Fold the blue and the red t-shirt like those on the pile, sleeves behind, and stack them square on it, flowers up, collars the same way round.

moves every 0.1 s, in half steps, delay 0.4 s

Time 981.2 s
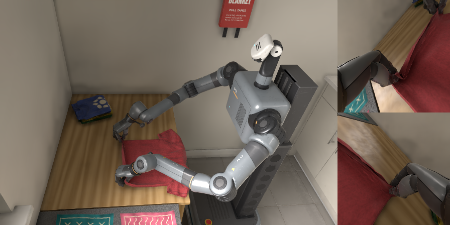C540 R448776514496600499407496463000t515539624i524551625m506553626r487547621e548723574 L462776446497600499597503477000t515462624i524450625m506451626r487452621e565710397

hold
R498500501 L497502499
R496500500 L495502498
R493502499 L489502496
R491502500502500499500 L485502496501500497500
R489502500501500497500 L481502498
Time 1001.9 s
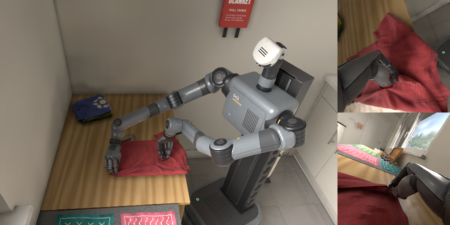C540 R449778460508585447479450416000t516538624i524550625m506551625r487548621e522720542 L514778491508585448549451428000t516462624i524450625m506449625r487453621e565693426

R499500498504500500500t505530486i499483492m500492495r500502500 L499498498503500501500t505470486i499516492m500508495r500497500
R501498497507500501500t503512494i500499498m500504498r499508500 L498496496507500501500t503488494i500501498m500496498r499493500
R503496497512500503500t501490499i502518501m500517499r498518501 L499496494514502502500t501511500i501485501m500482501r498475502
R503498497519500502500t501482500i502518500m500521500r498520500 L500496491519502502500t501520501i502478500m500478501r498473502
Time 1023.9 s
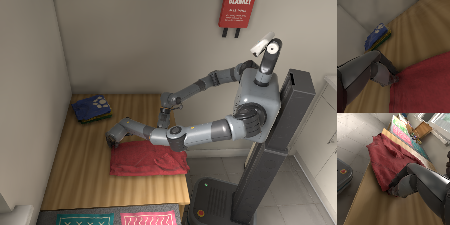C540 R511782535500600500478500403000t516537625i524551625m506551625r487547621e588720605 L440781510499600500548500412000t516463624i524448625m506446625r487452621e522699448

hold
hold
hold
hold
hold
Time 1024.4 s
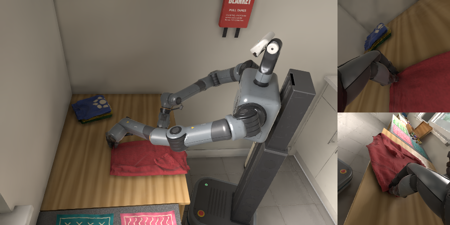C540 R511782535500600500478500403000t515540624i524550625m506552625r487547621e589720605 L441781509500600500548500412000t516462624i524448625m506446625r487452621e522699448

R501498497502500499500 L501506497502500499500
R501488497503500501500i499485492 L501502497504500500500
R499474494505500502500 L500494496506500499500
R501462488509500500500 L502488495507500501500
R503456483511500500500 L501484493510500502500t506464482
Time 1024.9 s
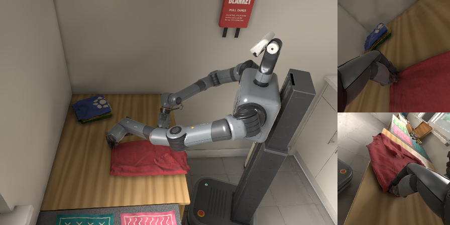C540 R511782535500600500478500403000t515541624i523547623m506552625r487547621e589721605 L441781510500600500548500412000t516462624i524448625m506446625r487452621e522699448

R503452479512500501500 L501480493512500501500
R505454472512500501500 L502482490513500500500
R506458464512500501500 L503486488512500501500
R509464456512500501500 L502486486512500501500
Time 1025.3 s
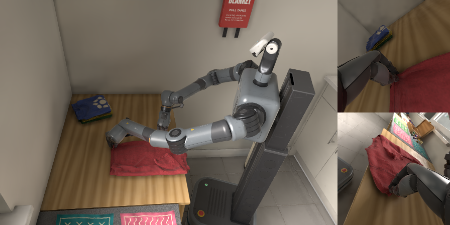C540 R512776533499600506477505403000t515542624i524547623m506552625r487547621e588719606 L441779509499600505548505412000t516462624i524448625m506446625r487452621e522699444

R509470452512500501500 L502486486512500501500
R508474450510500502500 L502490486512500501500
R509478448510500502500 L502492486512500501500
R508484446512500501500 L504494485512500501500
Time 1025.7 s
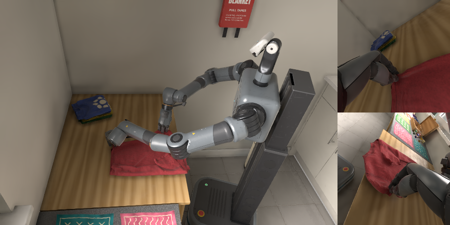C540 R513766527498599514477514404000t515542624i524547623m506553625r487547621e583716605 L441776507498599514548513413000t516462624i524448625m506446625r487452621e523699437

R509488443512498501500 L503494483512500501500
R509494443510500502500 L503496483512500501500
R510500445510500502500 L503500483512500501500
R510506445510500502500 L501500484510500502500
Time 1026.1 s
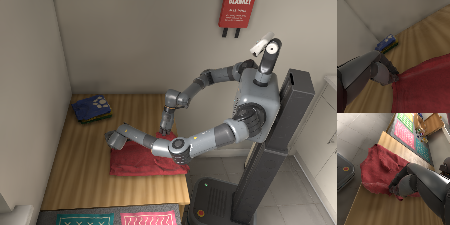C540 R515760516496597523477521405000t515542624i524547623m506553626r487547621e576716599 L441773504497597522548521415000t515461624i524448625m506446625r487452621e525701432

R509510443512500501500 L501502484510500502500
R509512443512500501500 L503502483512500501500
R509516448512500501500 L503504483513500500500
R510524449510500502500 L501506484512500501500
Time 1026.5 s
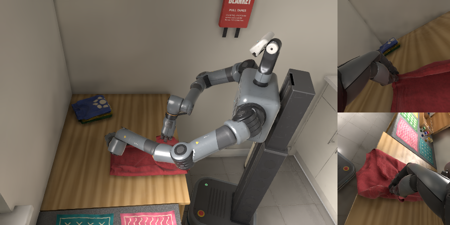C540 R517760504495595530477529407000t515542624i524547623m506553626r487547621e569716590 L442773501495595531548529417000t515461624i524448625m506446625r487452621e528703427

R510532454512500501500 L503508488512500501500
R509538461512500501500 L502510490514500502500
R507542466512498503500 L502512490514500502500
R504542474512498503500 L500512491512500501500
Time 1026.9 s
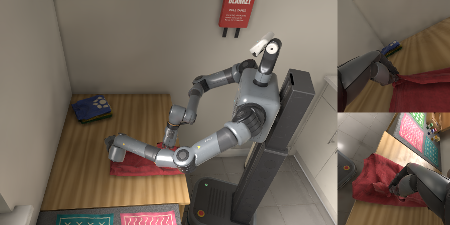C540 R519763492494592539476537410000t515542624i524547623m506553626r487547621e563716578 L442773497494592539547537420000t515461624i524448625m506446625r487452621e530707425

R503540483510500502500 L499512494510500502500
R502530490507500501500 L502508499510500502500
R502522495504500500500 L502506499
R501512497 L502504499503500501500
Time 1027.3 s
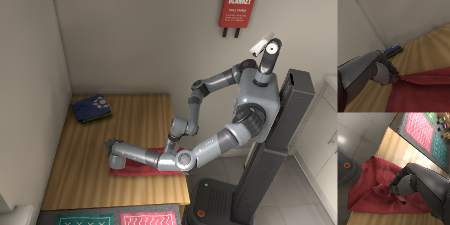C540 R520771484492588548476545414000t515542624i524547623m506553626r487547621e560717567 L443776495493588547547545424000t515461624i524448625m506446625r487452621e533711426

hold
hold
hold
hold
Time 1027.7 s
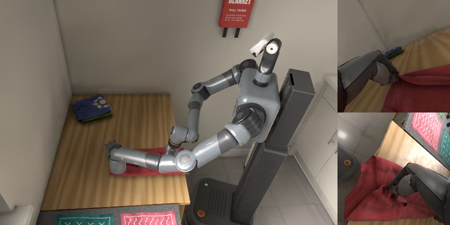C540 R520777482492585552475549416000t515542624i524547623m506553626r487547621e560718561 L443777495492585552546550426000t515461624i524448625m506446625r487452621e533714428

hold
L498498501
hold
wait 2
R502500495
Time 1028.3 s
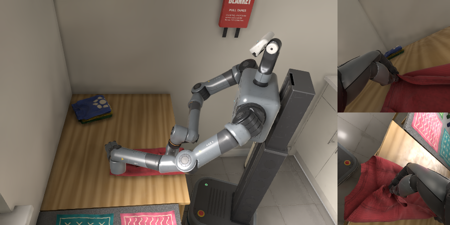C540 R520777482492585552475549416000t515542624i524547623m506553626r487547621e560718561 L443778494491585552546550427000t515461624i524448625m506446625r487452621e533714428

R501500488 L501500497
R502500486 L502500495
R502500486 L501500493
R502500490
hold
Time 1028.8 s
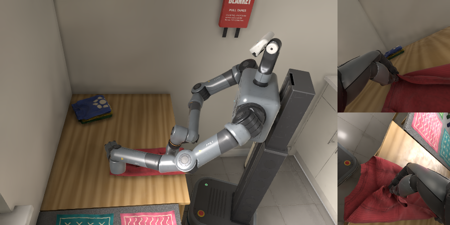C540 R521777482492585552475549416000t515542624i524547623m506553626r487547621e560718561 L443777495491585552546550427000t515461624i524448625m506446625r487452621e533714429

hold
hold
hold
hold
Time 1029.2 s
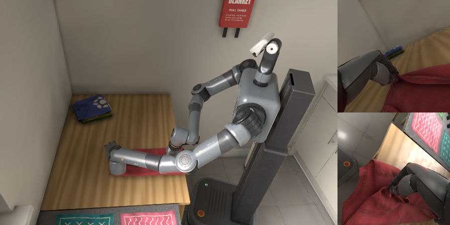C540 R521777479492585552475549416000t515542624i524547623m506553626r487547621e560718558 L443777494491585552546550427000t515461624i524448625m506446625r487452621e534714428

R500498500497500499500t506529486i499488494m500490495r500503500 L501498502497500499500t505469485i498519491m500508495r500498500
R501496502493500499500t503509495i500505500m500502497r499511501 L501498502492500497500t503488494i500503497m500497498r499492500
R499496503487500500500t502487500i502519502m500516499r498520500 L500498500486500498500t502511499i501485500m500489499r498481502e492480488
R499496503481500498500t502479500i502522501m500520499r498522500 L501498502481500498500t502519500i502480500m500485500r498478501
R500494504479500497500t501474501m500518500 L499496503479500498500t502523500i502480499m500484500r499485500
R500494504477500497500t500485501i501511500m500509500r499509499 L501496502477500497500t500514500i501488499r499492499
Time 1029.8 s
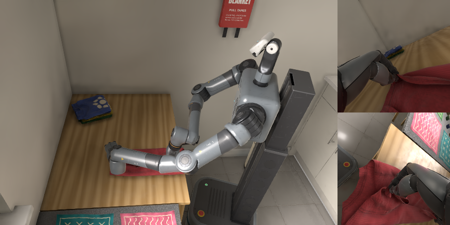C540 R521777479492586551475548416000t515542624i524548624m506553626r487549621e560718559 L443777494492586551546548426000t515461624i524448625m506446625r487451621e534714428

R498494505474500496500 L499496503474500496500t500505500i500496499m500494500r500495499
R500496504474500496500 L501498502474500496500
R500496504476502496500t500501500r500501500 L502498504474500496500m500500501
R500496504476502496500 L501498502474500496500t500499500
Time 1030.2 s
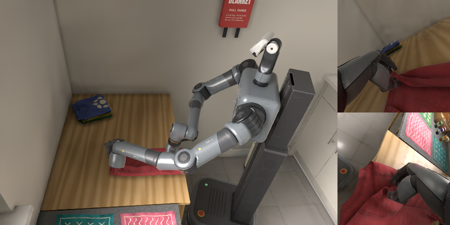C540 R521776480494592538476536410033t517522623i526570625m506573624r485571621e562720565 L443777493494592538547537420034t517479623i526428625m506429624r485430622e532709425

R498496505474500496500 L499498503476500496500e480464514
R498498505475500498500 L499498503476500496500
R497498503475500498500 L499498503474500496500
R499498503476500496500 L501498502474500496500
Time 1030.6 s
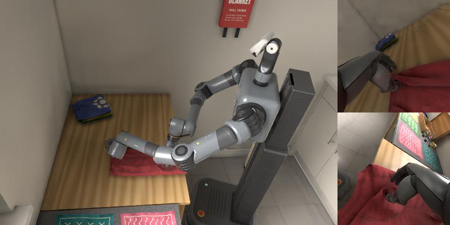C540 R521776480497598520477519405038t517519624i526573625m506574624r485574621e567723572 L443777493497598520548519414039t517481623i526426624m506426625r485426621e528702425

R498498505479500497500e516504521 L501498502477500497500
R497500503481500498500 L499500503479500498500
R497500503486500498500 L499500503484500499500
R501500502488500499500 L498500501490500498500
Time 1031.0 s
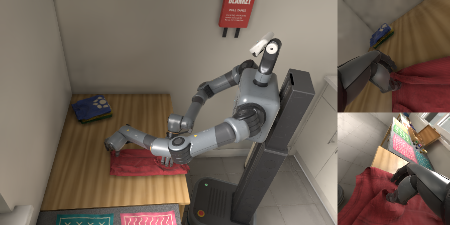C540 R521775480499600501477501403037t517520624i526573625m506574624r485574621e572726578 L443776493500600501548501412038t517480623i526426624m506426625r485426621e524696428

R500500500 L500500500
hold
hold
hold
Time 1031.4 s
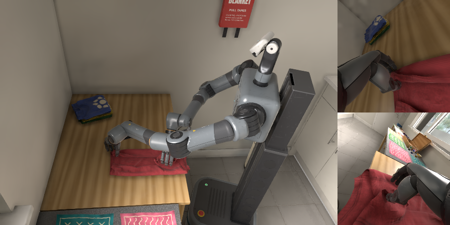C540 R520775480502599488478489403037t517520624i526573625m506574624r485574621e575727582 L443776493502599487548488413038t517480623i526426624m506426625r485426621e522692433

R500502496497500499500 L502500495497500499500
R501502488495500498500 L503502488496500500500
R501502482495500498500 L504504480493500499500
R501502478493500499500 L507504473493500499500
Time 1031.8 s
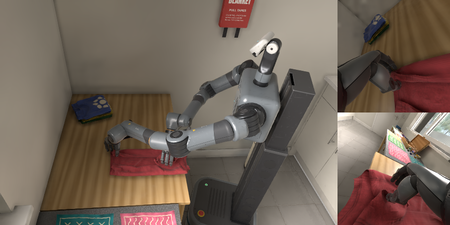C540 R520775480502599486478487403037t517520624i526573625m506574624r485574621e576728582 L443776493502599487548487413038t517480623i526426624m506426625r485426621e522692434

R501502473 L507502466496500500500
R501502473 L509500461
R502500471 L509500461
R503500472 L508500459
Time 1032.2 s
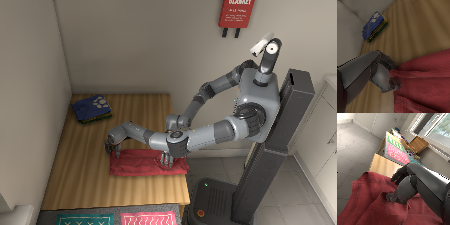C540 R520776477503598483477484404037t517520624i526573625m506574624r485574621e576728581 L444777490503598483548483414038t517480623i526426624m506426625r485426621e522692433

R501498469 L508498459
R502494466 L507496457500498500500
R501490469503502501500 L509494461503496501500e508484470
R498486477504504500500 L508490465504492500500e510482469
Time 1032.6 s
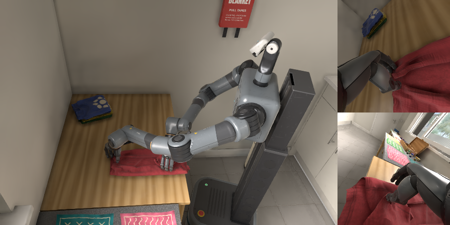C540 R521776471503598481477483404037t517520624i526573625m506574624r485574621e575729577 L445777481503598482548483414038t517480623i526426624m506426625r485426621e524691426

R496478482507506501500 L508480470507490501500
R494472487512506501500 L507474473510488502500
R496468491512506501500 L505468478511488504500
R498470495509504500500 L505468482510490502500
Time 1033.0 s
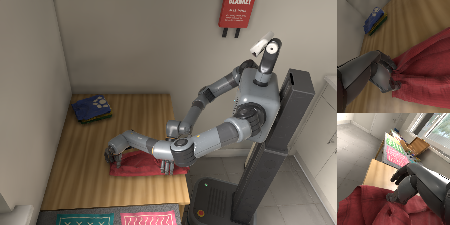C540 R521774464503598483476484404037t517520624i526573625m506574624r485574621e573729571 L447776473502598483550484415038t517480623i526426624m506426625r485426621e526688419

R498474496507504501500 L504472489507494501500
R499480498 L502480495505496502500
R498490501503502501500
R498496501
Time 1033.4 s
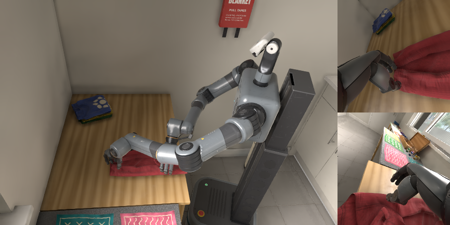C540 R520769462501599490472491404037t517520624i526573625m506574624r485574621e570728567 L448770467502599490558491419038t517480623i526426624m506426625r485426621e530684411

L500500500
hold
R501500502t500502500i500498500m500498500r500498500 Lt500498500i500501500m500502499r500502500
R493498508500502500500t500505499i500497499m500499500 L502498499500496500500
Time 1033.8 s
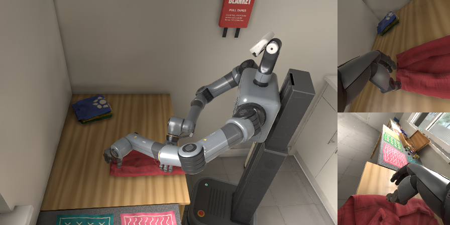C540 R519765462501600493470494405037t517520624i526573625m506574624r485574621e568726566 L449767466501600493560494420038t517480623i526426624m506426625r485426621e532682407

R483496516502506499500t500502500i500499500m500498500 L503498497500494500500t500491499i500504500m500503499
R473494528502510499500 L502498495503490501500t499500500i500499500m500499500
R463494534504514498500 L501496493503486501500t500494499i500503500m500502500
R453492541504516500500t500499500 L503496492503484501500t500503501i500500501m500500501
R446492546504518500500 L502496490505482502500
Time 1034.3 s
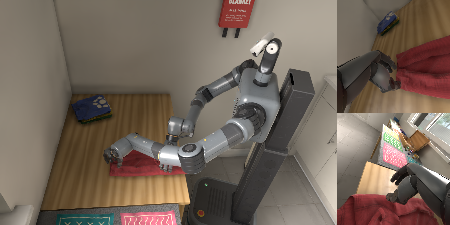C540 R519765462501600493470494405034t517522624i526572625m506573624r485572621e568726567 L449767466501600493561494421036t517479623i526427624m506428624r485427621e532682407

R445492547504520500500 L505498491505482502500
R442492546504520500500 L504496489503482501500
R441496544504520500500 L503496492504482500500
R442498542504520500500 L503496492504480500500
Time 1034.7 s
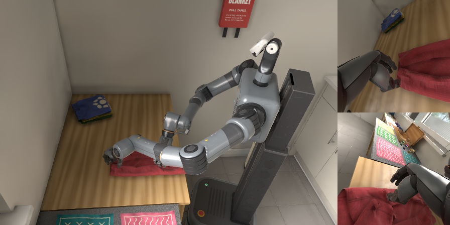C540 R511763469501600495461496408033t517522624i526572625m506572624r485572621e567725569 L449766465501600495568496427030t517475623i526429624m506429624r485428621e534681405

R440500543503522501500 L504498489503478501500
R441500540503522501500 L505498491501476502500
R439502539502522499500 L505498491500474500500
R436502538500522500500 L503498492500474500500
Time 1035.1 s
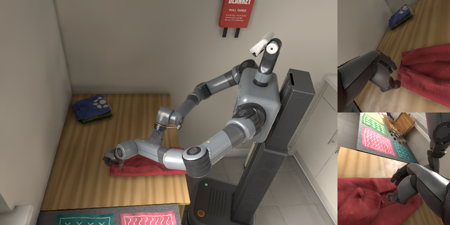C540 R498762479500600498447499415034t517522624i526572625m506572624r485572621e565722571 L450765463500600499578499437033t517478624i526428625m506429625r485428621e536680402

R437506535499522503500 L502500490500474500500
R437506535501522502500 L505498491500474500500
R442506531500520500500 L506498493498476501500
R450506525500518500500 L504500494498480501500
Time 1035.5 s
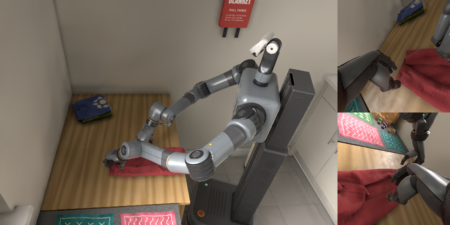C540 R484762488501600500434501425034t517522624i526572625m506572624r485572621e563720570 L451765461500600500588500452033t517478624i526428625m506429625r485428621e539682399

R462506517501514502500 L502500495500486500500
R475504512501510502500 L503500497500490500500
R486500508
hold
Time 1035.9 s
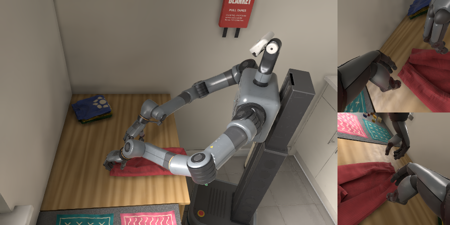C540 R471763495501600500423500437034t517522624i526572625m506572624r485572621e560717566 L452764459500600500595500470033t517478624i526428625m506429625r485428621e541684398

hold
hold
hold
R501502502 L499500503 B500500501
